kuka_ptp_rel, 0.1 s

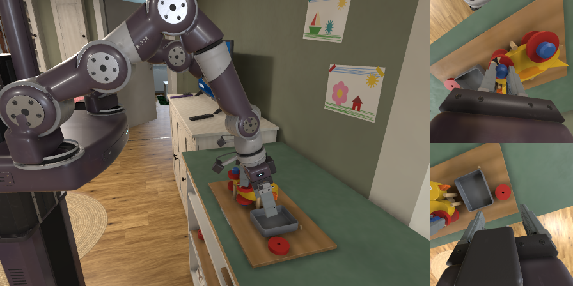R joints -6 62 -23 115 162 -8 -161, 545 -148 160, 30 -1 -95, 7 -100 3, 80. L joints -16 48 38 50 0 44 -9, 532 52 111, -1 1 -100, 43 90 0, 26. Torso joints 856. Base. Camera 375 -718 545, 6 93 -36, 100 -7 0

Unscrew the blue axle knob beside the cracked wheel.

L: PTP_REL {A1 0.12, A2 -0.32, A3 0.10, A4 0.40, A5 0.22, A6 -0.42, A7 11.67}
L: GRIP(0.4)
